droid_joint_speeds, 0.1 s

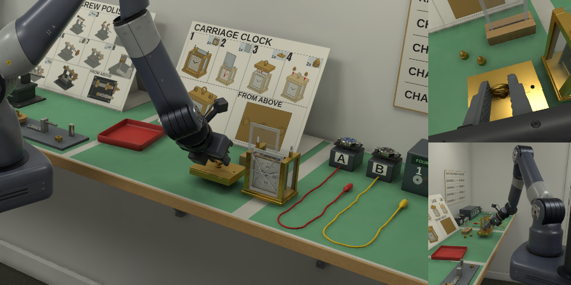R joints 45 51 101 92 42 37, 504 -233 61, 74 21 -64, 28 -96 0, 25. Torso joints 587. Camera -561 -1279 697, 66 66 -37, 72 -69 6

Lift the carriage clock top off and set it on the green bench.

[0.00, 0.18, -0.05, 0.14, 0.01, -0.19, 1.00, 0.000]
